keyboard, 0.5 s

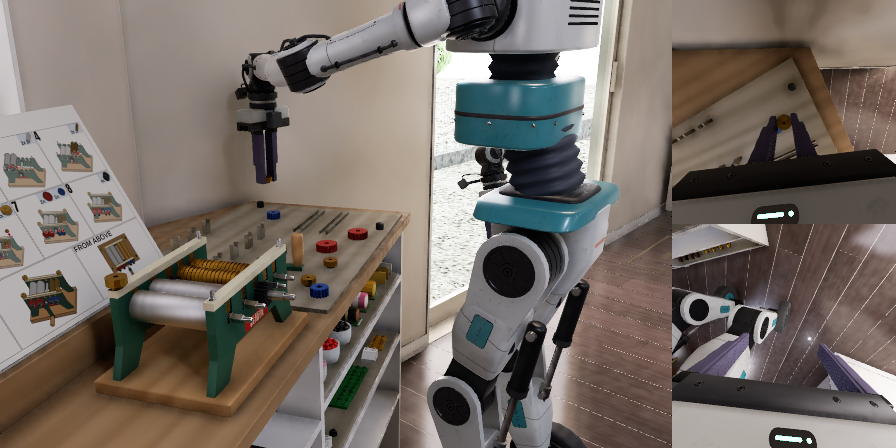R 436 559 1531, 15 94 -30, 57 16 80, 128. L -174 333 1461, 0 100 0, 62 1 78, 25. Base. Camera 1175, -1 30 95, 100 2 0

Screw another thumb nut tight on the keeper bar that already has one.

R> a1 L> a1 r1 s2 x25 B 0 0 9.7
